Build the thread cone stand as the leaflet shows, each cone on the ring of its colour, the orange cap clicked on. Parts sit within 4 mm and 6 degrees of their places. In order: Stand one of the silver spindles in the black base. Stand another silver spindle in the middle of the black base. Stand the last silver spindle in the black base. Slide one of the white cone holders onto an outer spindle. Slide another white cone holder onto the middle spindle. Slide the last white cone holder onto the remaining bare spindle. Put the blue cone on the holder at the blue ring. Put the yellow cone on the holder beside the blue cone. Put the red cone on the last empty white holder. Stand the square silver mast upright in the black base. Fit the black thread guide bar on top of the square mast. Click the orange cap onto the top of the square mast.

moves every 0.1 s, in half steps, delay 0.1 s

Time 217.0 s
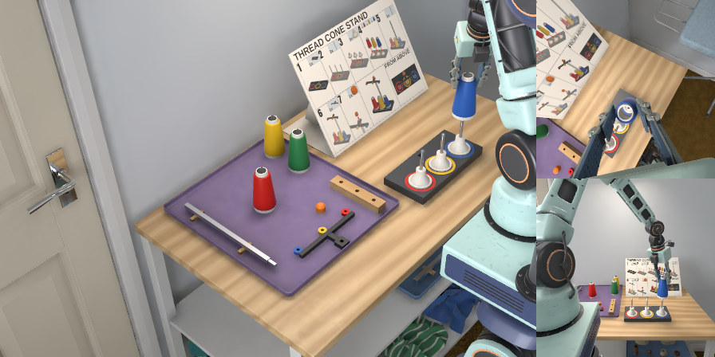C540 R602762644499594535600500501044e584638556

R500516500
R500536500
R502556501
R500568500
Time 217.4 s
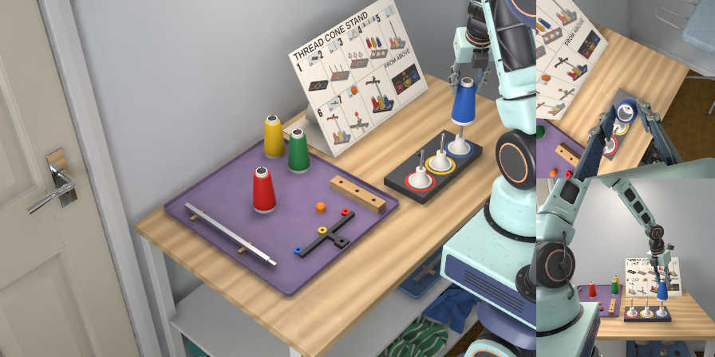C540 R602769644499594534600500501044e585640561

R500576500
R500572500
R500560500
R498542499
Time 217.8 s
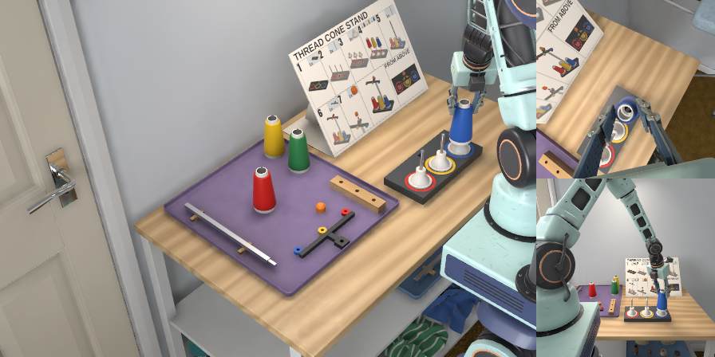C540 R602785644500594535600500500044e590647571

R500524497
R501512498
R500506500
hold
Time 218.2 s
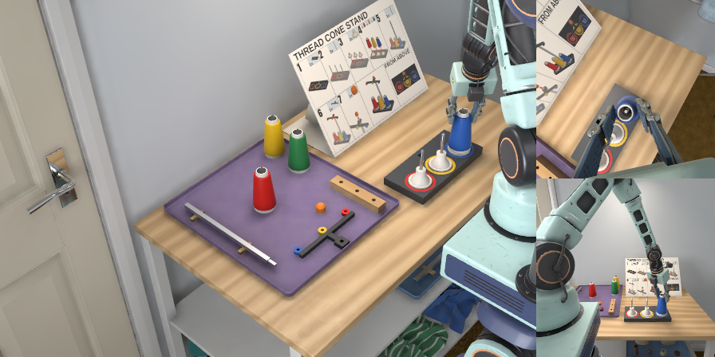C540 R602789644499594535600501501044e593649573

hold
R500500500500500500514
hold
R500498500
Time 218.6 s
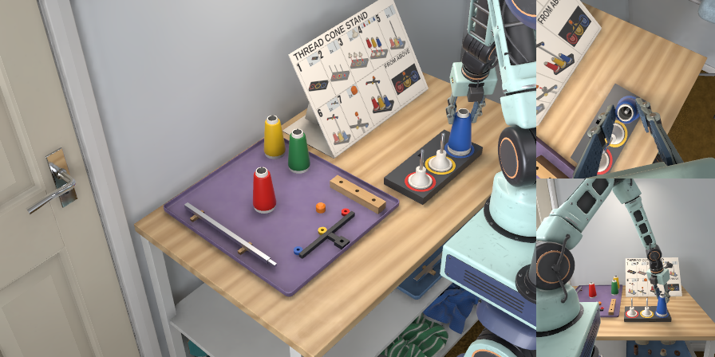C540 R602789644499594535600500501051e593649573

hold
hold
hold
R500478500
R496454499500500500506
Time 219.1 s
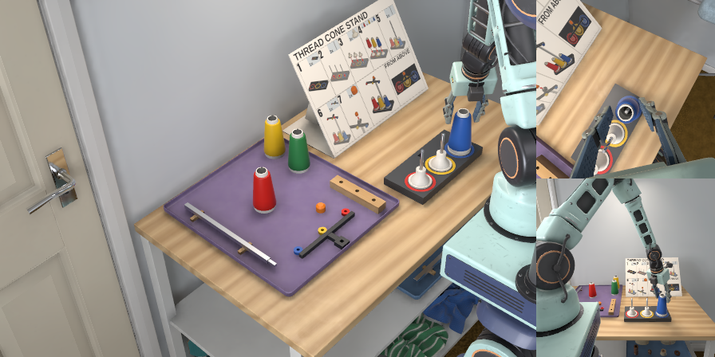C540 R602788644499594534600501501058e592648572

R472440501501494498500
R445442505501490498500
R419456510500486500500
R402472512500484500500
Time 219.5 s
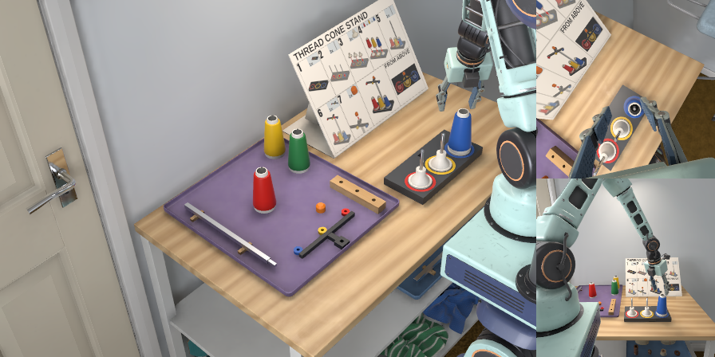C540 R593776645498594535600500506064e582643563

R395482511500482500500e442506480
R395488511500482500500
R395490511502484501500
R393492513502484501500
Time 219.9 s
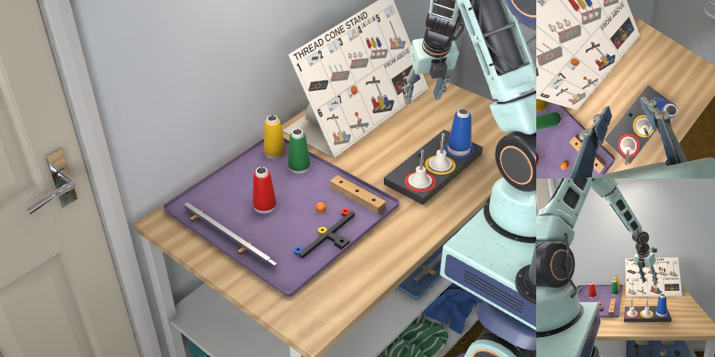C540 R570772647493594535598500519064e570645559

R393494510502482501500
R395494511503482500500
R395496511502482501500
R392498511502484501500
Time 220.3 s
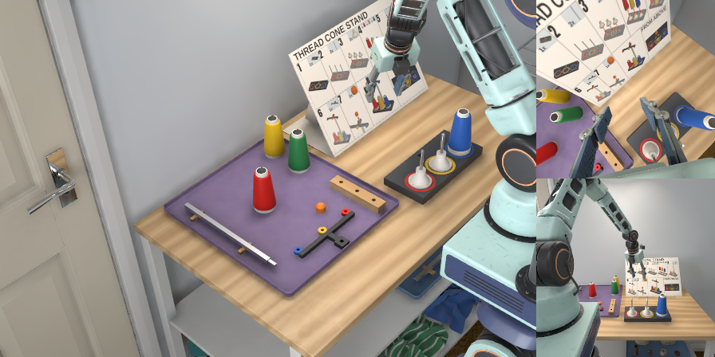C540 R546770649489593534595500532064e561649558

R395500511502484501500
R393502510502482501500
R392504511502482501500
R396506512502484501500
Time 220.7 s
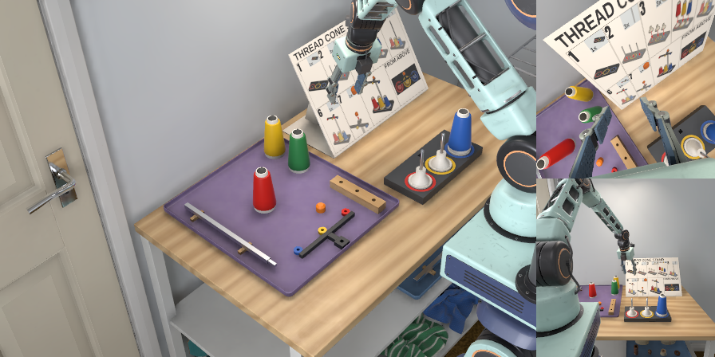C540 R522771651484593533590500544064e552656559

R395508511503484502500e461544505
R395510511503482502500e460550509
R395516511502482501500
R399522512502484501500
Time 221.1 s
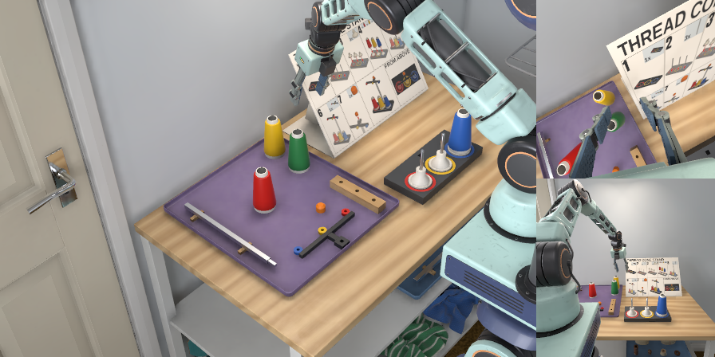C540 R499773653479593531583500555064e543668561

R415530507503486502500
R439530506503488502500
R465526506502492501500
R485522503500496503500
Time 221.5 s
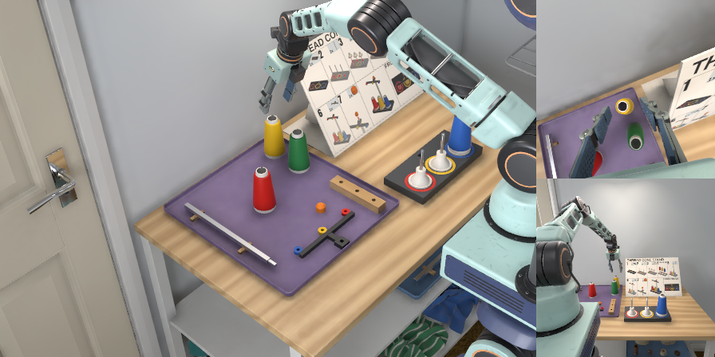C540 R482779655476592530578499563064e538679564

R494514501500498503500
hold
R500500500
hold
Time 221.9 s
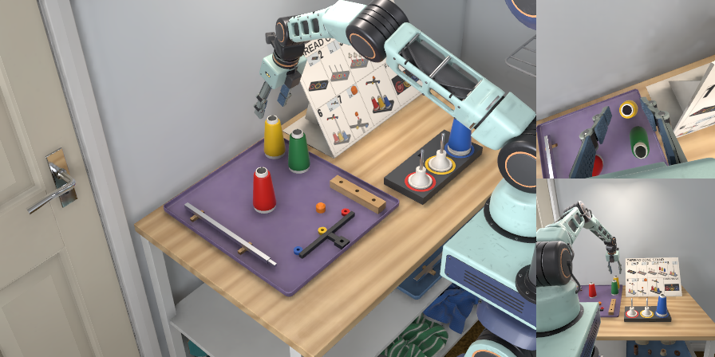C540 R481781655475592530577500564064e538680565

hold
hold
R500514500
R500530500500498500500
R499544502
